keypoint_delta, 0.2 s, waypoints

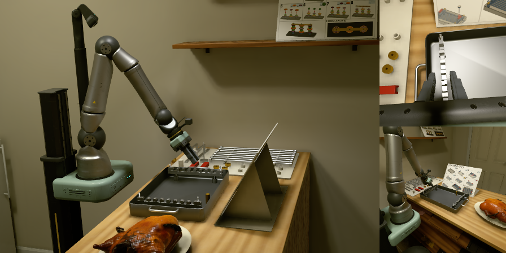R -3 589 1917, 57 80 -17, -28 0 -96, 26. Base. Camera 690, -1 23 97, 100 4 0

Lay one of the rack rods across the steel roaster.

R512477509498502500498502500 B500500500
